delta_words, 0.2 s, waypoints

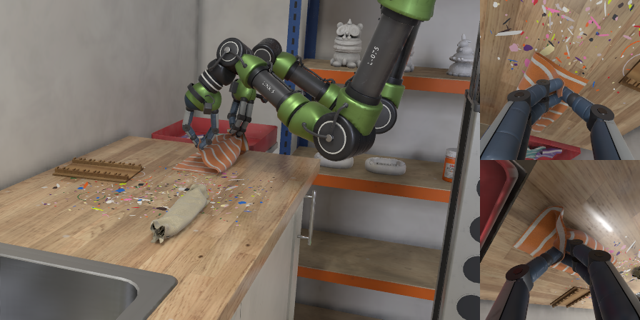R 2 345 1564, -19 95 -25, 49 -13 -86, 0, tips 0 -6 146, 12 5 148, -12 6 147. L -86 337 1375, -5 99 15, -99 -3 -13, 0, tips 0 5 146, 12 -5 147, -12 -4 147. Base. Camera 1330, 1 27 96, 100 -5 0

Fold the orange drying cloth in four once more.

R left 15 down 10 away 8 tipnear 2 cw 2 tipright 5t500511495i500490496m500493497 L left 18 down 12 away 9 tipnear 1 ccw 1 tipright 5t500491496i500507496m500507497 B500500500
